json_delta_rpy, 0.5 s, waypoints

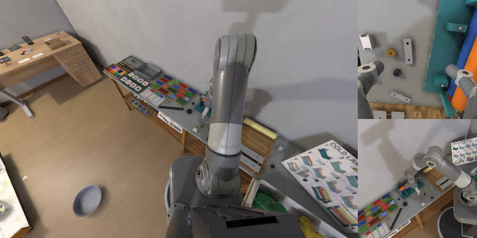R 556 -128 124, 1 0 -100, 77 -64 0, 111, tips 0 -72 176, 30 119 162, 0 62 178, -30 124 157. Base. Camera 9 151 897, 54 -4 -84, -8 -100 0

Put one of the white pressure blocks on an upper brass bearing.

{"arm": {"position": {"x": -77.4, "y": 81.0, "z": -23.5}, "rotation": {"roll": -0.1, "pitch": 0.4, "yaw": 3.8}, "grip": 0.49, "thumb": {"thumb_x": 0.0, "thumb_y": 15.4, "thumb_z": -0.2}, "index": {"index_x": 0.0, "index_y": 5.5, "index_z": -5.6}, "middle": {"middle_x": 0.0, "middle_y": -22.5, "middle_z": -10.0}, "ring": {"ring_x": 0.0, "ring_y": 0.4, "ring_z": -0.1}}, "base": {"forward": 0.1, "left": 0.0, "turn_left": 0.0}}
